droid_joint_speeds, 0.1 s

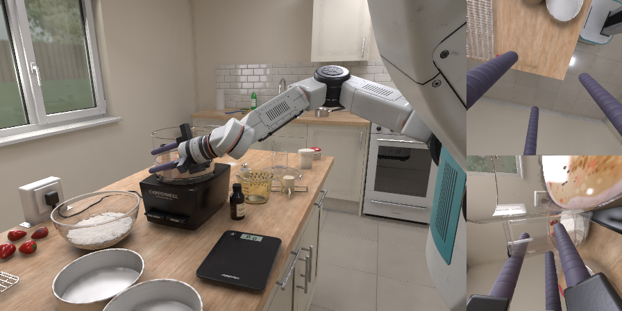R joints 110 32 66 104 -134 -68 159, 793 -53 1136, 94 9 -34, -15 -76 -63, 50. L joints 148 28 -9 42 36 -127 -43, 620 556 1337, 4 -15 -99, -89 -45 4, 116. Torso joints 766. Camera 253 599 1388, 41 -87 -27, -91 -42 -2

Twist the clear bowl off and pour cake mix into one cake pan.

[0.04, 0.50, -0.07, 0.40, -0.62, 0.81, -0.40, 0.59, -0.01, 0.00, 0.00, -0.01, 0.00, 0.00, 0.00, 0.00, 0.000]
